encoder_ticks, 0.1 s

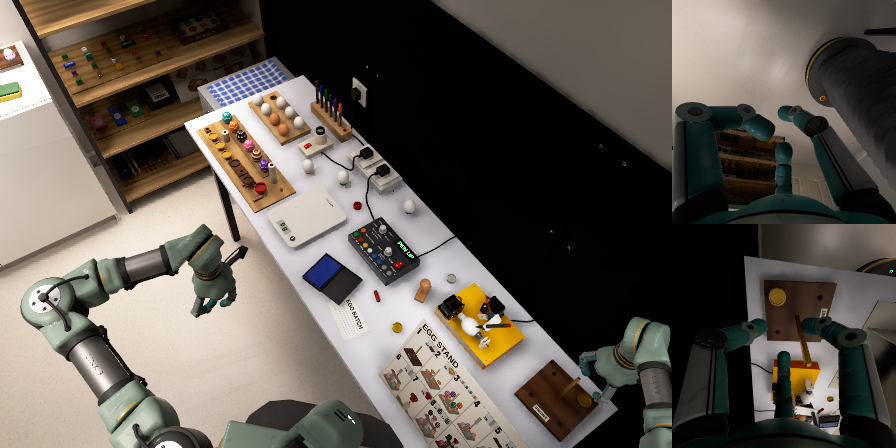R joints 71 76 -76 76 -126 102 38, 431 -598 162, -1 -1 -100, -34 94 0, 45, tips 0 -30 146, 27 15 147, -26 15 146. L joints 102 61 -97 119 -118 109 -68, 419 299 268, 0 0 -100, -1 -100 0, 10, tips 0 0 147, 16 -10 109, -16 -10 108. Torso joints 396. Base. Camera -81 -72 1362, 57 11 -81, 19 -98 0
2858,2911,1179,2912,617,3214,2478,45,0,-30,146,27,15,147,-26,15,146,3210,2738,944,3400,700,3294,1277,10,0,0,147,16,-10,109,-16,-10,108,396,0,0,2048

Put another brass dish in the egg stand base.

2924,2898,1186,3057,560,3334,2574,45,0,-30,146,26,15,147,-26,16,146,3210,2738,944,3400,700,3293,1276,10,0,0,147,16,-10,108,-17,-10,108,396,0,0,2048
